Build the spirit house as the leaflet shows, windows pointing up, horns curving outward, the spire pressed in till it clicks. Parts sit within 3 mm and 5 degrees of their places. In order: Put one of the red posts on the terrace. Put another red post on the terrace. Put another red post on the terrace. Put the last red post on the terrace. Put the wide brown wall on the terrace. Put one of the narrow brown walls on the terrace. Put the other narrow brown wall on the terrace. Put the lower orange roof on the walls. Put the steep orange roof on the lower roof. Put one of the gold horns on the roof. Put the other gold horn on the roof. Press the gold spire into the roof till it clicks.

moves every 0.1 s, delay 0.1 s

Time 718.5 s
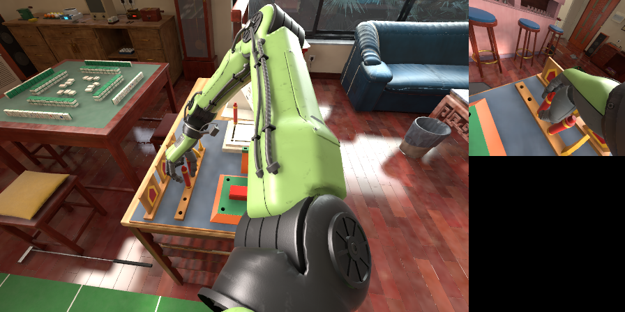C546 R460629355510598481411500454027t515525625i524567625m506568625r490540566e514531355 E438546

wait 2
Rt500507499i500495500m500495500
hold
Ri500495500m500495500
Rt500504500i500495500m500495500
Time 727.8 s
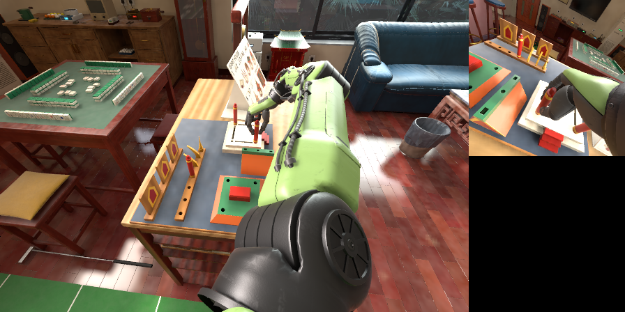C546 R520626408497598480401499512011t515533624i524560626m506557625r490541560e542554353 E438546

hold
hold
Rt501505499m500499500
hold
R500504506499502500500
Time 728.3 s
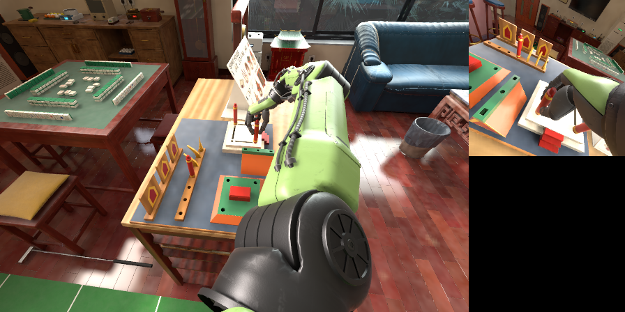C546 R520626408497598480401499512011t515533625i524560626m506557625r490541560e542554353 E438546

R500507507498505500500
R500508507498506500500
R500508506499505500500
R499506505
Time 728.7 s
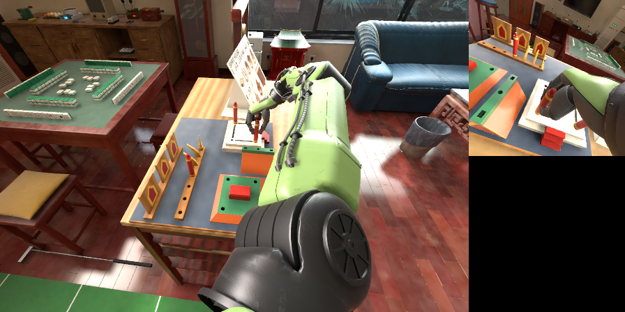C546 R521626408495598478402499519011t515533625i524560626m506557625r490541560e542554353 E438546

R499505505
R499504505
hold
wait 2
Rt500503499i500498499
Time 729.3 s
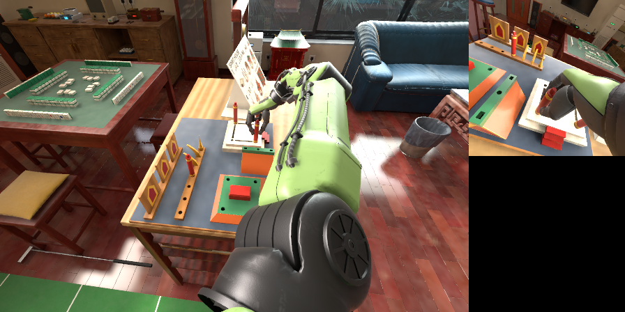C546 R521626408495598479402499520011t515533625i524560626m506557625r490541560e543554353 E438546

Rt501500500i500499500
Rt500498500i500501500m500502500
Rt500497500i500503500m500503500
Rt500496500i500504500m500505500
Rt500494500i500507500m500509500r500500502
Rt500496500r500499504
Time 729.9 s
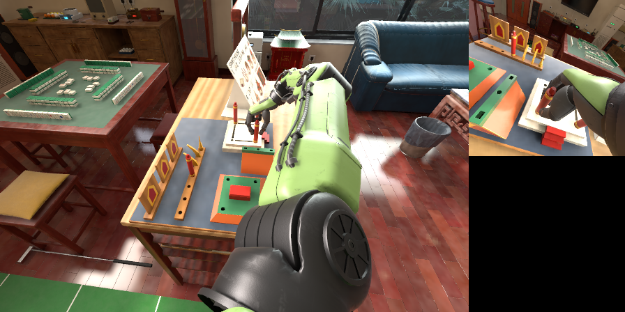C546 R521626408495598479402499520017t515530625i524563626m506560625r490541560e543554352 E438546

Ri499503500r500499504
Rr500499503
Rm500501501r500500502
R499497505499500501500
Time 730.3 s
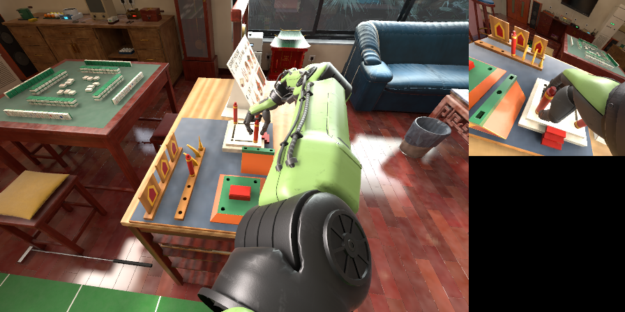C546 R521626408495598479402499520027t515526625i524568626m506567625r490540564e543554352 E438546

R499487504497499501500r500500501
R500475505496498501500
R500465505495497501500
R498465504496497501500
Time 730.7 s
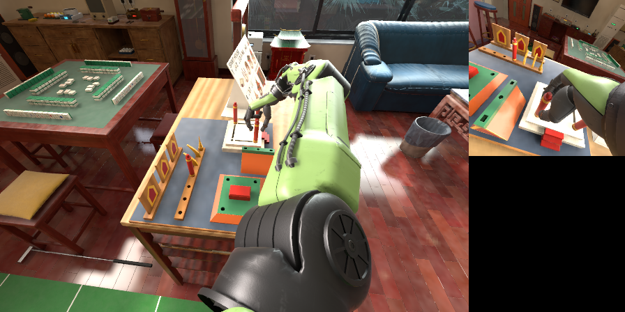C546 R521618408494596474402499518027t515526625i523568626m506568626r490540566e540552353 E438546

R496473502496497501500
R490483497496495502500
R479490491495490504500
R464494484494485505500
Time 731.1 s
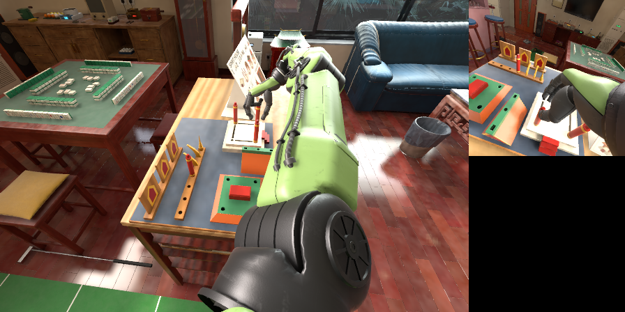C546 R519607407493595469401497513027t515526625i523568626m506568626r490540566e538550354 E438546

R451497478494481506500
R442500475496480506500
R439502474498480505500
R438504473501481504500
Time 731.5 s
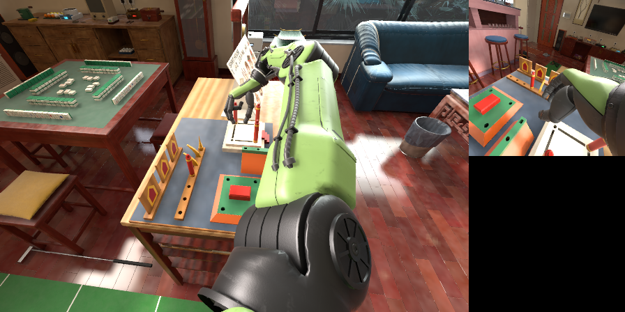C546 R500604395495592460401489487027t515526625i523568626m506568626r490540566e533544355 E438546

R436507472504483504500
R437511471506485503500
R440515470508487502500
R448518474509490501500
